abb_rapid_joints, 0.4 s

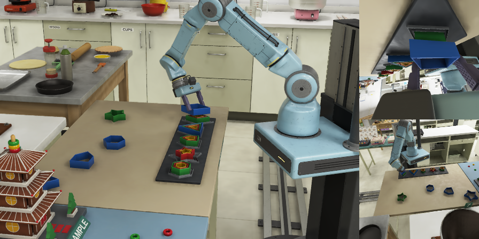R joints 29 45 -21 104 2 80 -25, 386 -261 875, -24 47 -85, -89 -46 -1, 62. Torso joints 511. Base. Camera 919 1495 1527, -25 -90 -36, -96 27 0
MoveAbsJ [28.6,45.4,-21.3,104.1,2.3,79.8,-25.2], vmax, fine, tool0;
g_MoveTo 62.5;
Set_torso [511.3];
Set_base [0.0,0.0,0.0];

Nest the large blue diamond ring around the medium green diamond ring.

MoveAbsJ [27.3,45.2,-20.7,106.6,1.0,76.7,-26.8], vmax, fine, tool0;
g_MoveTo 57.6;
Set_base [-0.1,-0.1,0.0];
